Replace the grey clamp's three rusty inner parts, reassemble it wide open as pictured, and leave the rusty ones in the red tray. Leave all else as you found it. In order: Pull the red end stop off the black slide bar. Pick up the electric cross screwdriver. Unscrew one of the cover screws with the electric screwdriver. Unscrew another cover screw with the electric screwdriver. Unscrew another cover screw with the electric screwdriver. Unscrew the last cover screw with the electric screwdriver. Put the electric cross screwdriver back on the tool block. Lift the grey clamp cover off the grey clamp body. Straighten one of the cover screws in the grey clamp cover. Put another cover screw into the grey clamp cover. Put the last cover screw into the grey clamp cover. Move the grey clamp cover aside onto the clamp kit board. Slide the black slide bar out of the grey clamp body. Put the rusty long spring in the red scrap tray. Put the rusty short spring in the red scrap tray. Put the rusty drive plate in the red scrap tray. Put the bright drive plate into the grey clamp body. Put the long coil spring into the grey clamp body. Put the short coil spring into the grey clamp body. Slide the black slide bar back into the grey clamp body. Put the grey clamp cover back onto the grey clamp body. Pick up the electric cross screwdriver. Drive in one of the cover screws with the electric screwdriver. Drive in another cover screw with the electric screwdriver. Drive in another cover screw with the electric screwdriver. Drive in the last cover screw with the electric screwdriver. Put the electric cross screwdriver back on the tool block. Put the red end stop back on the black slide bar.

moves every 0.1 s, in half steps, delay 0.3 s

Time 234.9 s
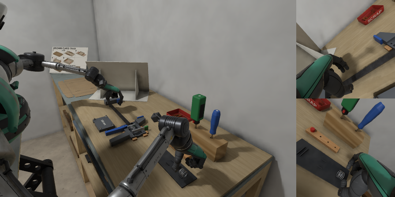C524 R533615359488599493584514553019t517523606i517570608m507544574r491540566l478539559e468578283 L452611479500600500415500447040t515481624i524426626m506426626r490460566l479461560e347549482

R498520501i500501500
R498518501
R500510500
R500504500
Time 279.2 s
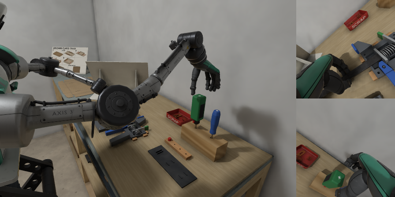C524 R555562411500600500584500554074t515502624i521591625m504592625r488592622l472594608e482548341 L465621458500600500416500446014t515468624i523439625m506439625r490457556l478458551e367556480

L513500479
L509500485
hold
hold
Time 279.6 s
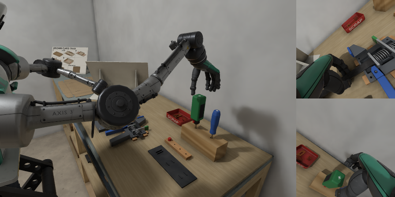C524 R555562411500600500584500554074t515502624i521591625m504592625r488592622l472594608e482548341 L468621454500600500416500446014t515468624i523439625m506439625r490457556l478458551e371557479

hold
L501500497
L503500497t502488496i499505498m500506497
L505500496t501496499i500502499m500502499
Lt500501500i500499500m500499500
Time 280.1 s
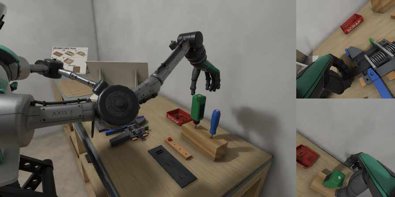C524 R555562411500600500584500554074t515502624i521591625m504592625r488592622l472594608e482548341 L469621452500600500416500446014t515468624i523439625m506439625r490457556l478458551e372558478

Lt500501500i500498500m500499500
Lt500501500i500498500m500498500
Lt500502500i500497500m500497500
Lt500505500i500494500m500493500r500501501l500501501
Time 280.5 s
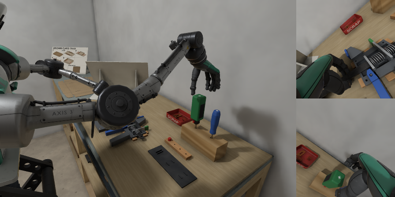C524 R555562411500600500584500554074t515502624i521591625m504592625r488592622l472594608e482548341 L469621451500600500416500446017t515470624i523438625m506438625r490457556l478458551e373558478

Lt500507500i500493500m500493500r500501502l500502504
Lt500505500r500502506l500501503
Li500497501m500497501r500501504l501501505
Lr500503504
Lr500502503l501501504
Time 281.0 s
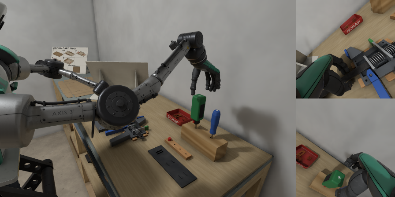C524 R555562411500600500584500554074t515502624i521591625m504592625r488592622l472594608e482548341 L469621451500600500416500446028t515475624i523432625m506432625r490458557l478460553e373558478

Lr500501503l500500502
Ll500500502
L497496499t500503501i500497500m500497500r500499501
L497478499t500509501i500492500m500492500r500499501
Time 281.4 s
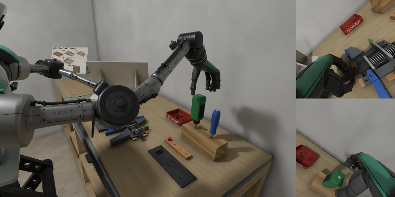C524 R555562411500600500584500554074t515502624i521591625m504592625r488592622l472594608e482548341 L469621451500600500416500446033t515477624i523429626m506429626r490461563l479461558e373558478

L497460499t500513500i500487500m500487500r500499501
L486450498t500516500i500484500m500484500
L468452492t500518500i500483500m500483500r500500501
L439468486t500518500i500483500m500482500e456480513
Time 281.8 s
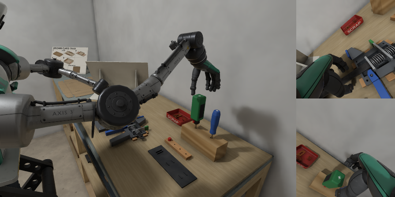C524 R555562411500600500584500554074t515502624i521591625m504592625r488592622l472594608e482548341 L469618451501600500416501446045t515483625i523423626m506423626r490460565l478461560e373557478

L417490480t501516498i500485498m500484499e438486512
L408500480e430490509
L414498479t500504499
L430500481
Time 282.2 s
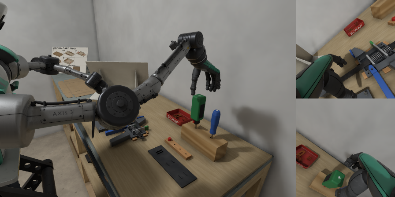C524 R556562411500600500584500554074t515502624i521591625m504592625r488592622l472594608e482548341 L460610449501600500416501446090t515506625i523400626m506401626r490460566l479461560e367553480

L450502487
L473502494
hold
L499500498
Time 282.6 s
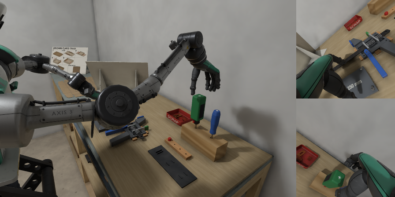C524 R555562411500600500584500554074t515502624i521591625m504592625r488592622l472594608e482548341 L444610445501600500416501446096t515512623i523399626m506394625r490460566l479461560e353552482

hold
L500502500
L501518497501502502500
L500534496
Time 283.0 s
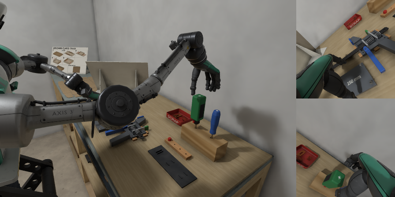C524 R555562411500600500584500554074t515502624i521591625m504592625r488592622l472594608e482548341 L442610445501600500416501446096t515512623i523399626m506394625r490460566l479461560e351552482

L499542494
L500542496498500501500
L500538496
L499530498
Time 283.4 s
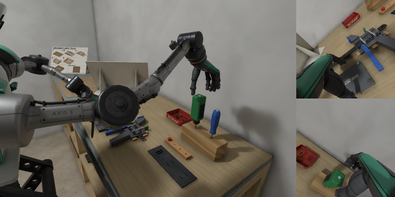C524 R555562411500600500584500554074t515502624i521591625m504592625r488592622l472594608e482548341 L442615444500600501415500447096t515512623i523399626m506394625r490460566l479461560e352553481

L497516499
hold
L500500500
Lt500496501i501500500m500504500
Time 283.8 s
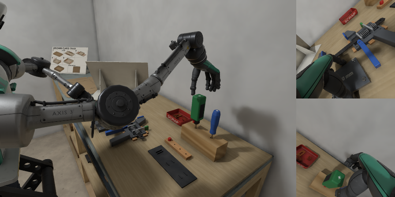C524 R555562411500600500584500554074t515502624i521591625m504592625r488592622l472594608e482548341 L442622444499600500415499447096t515512623i523399626m506394625r490460566l479461560e353556481

Lt500491501i501506499m500509500
Lt500487501i500509499m500513500
Lt500488501i500508499m500513501
Lt500495501i500501500m500506501
Lt500494501i500505501r500500499l500500499
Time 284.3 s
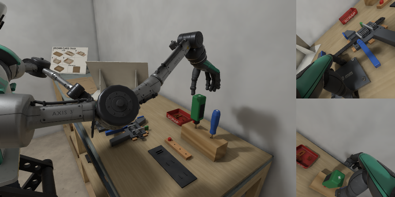C524 R555562411500600500584500554074t515502624i521591625m504592625r488592622l472594608e482548341 L442622444499600500415499447094t515509624i524401626m506398625r490460566l479461560e353557481

Lt500482502i499512501m500509499r500500497l501500497
Lt501472502i499516501m500514499
Lr500500497l501499497
Lt501470499i499517500m499516498r500500497l501500498
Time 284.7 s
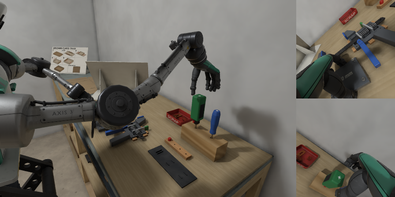C524 R555562411500600500584500554074t515502624i521591625m504592625r488592622l472594608e482548341 L442622444499600500415499447079t515501625i524407626m506406626r490460566l478461559e353557481

Lt501471499i499518500r500500497l500500498
Lr500500497l500500498
Lr500500497l500500498
hold
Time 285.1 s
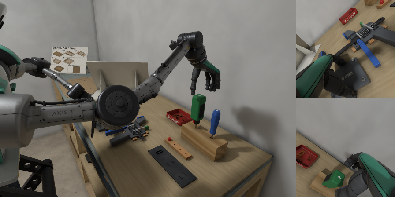C524 R555562411500600500584500554074t515502624i521591625m504592625r488592622l472594608e482548341 L442622444499600500415499447077t515499626i524408626m506407625r490460562l479460556e353557481

Li499517500r500499498l500499498
hold
hold
Lr499499499l500499499
hold
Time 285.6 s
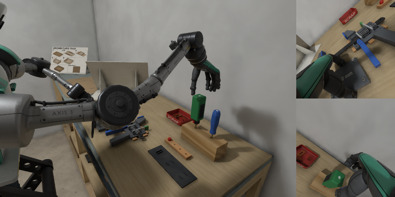C524 R555562411500600500584500554074t515502624i521591625m504592625r488592622l472594608e482548341 L442622444499600500415499447076t515500626i523408626m506408625r491460558l479459552e353557481

hold
Lr500498499
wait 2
L500484500
L500466500e500482504
L502446499
L505436498
L526442490
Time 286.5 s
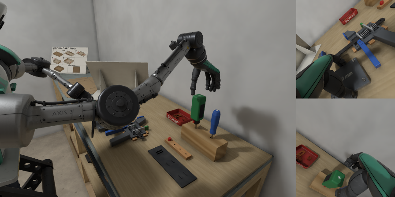C524 R555562411500600500584500554074t515502624i521591625m504592625r488592622l472594608e482548341 L442620444499600499415499447076t515500626i523408626m506408625r490457556l478458551e353556481

L549456482
L569478474
L581494470
L585504469e592508481
